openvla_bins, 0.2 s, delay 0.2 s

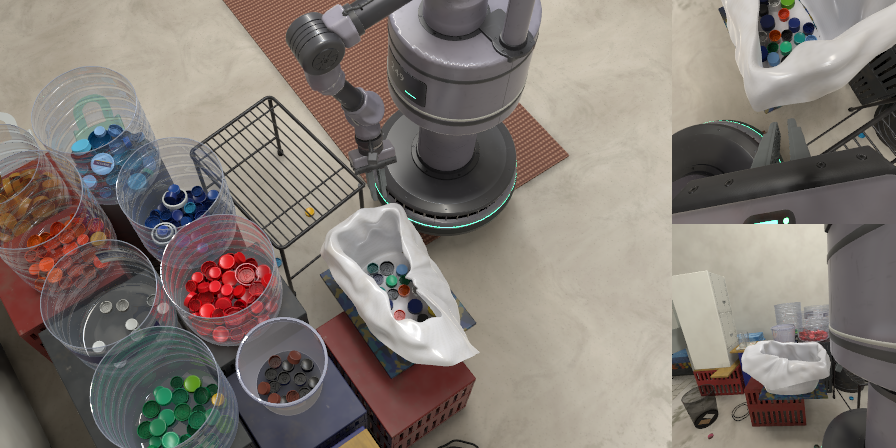R 111 -80 2054, 17 74 65, -94 31 -12, 14. Camera 2199, -5 -46 -89

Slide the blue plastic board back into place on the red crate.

138 144 148 121 129 129 33
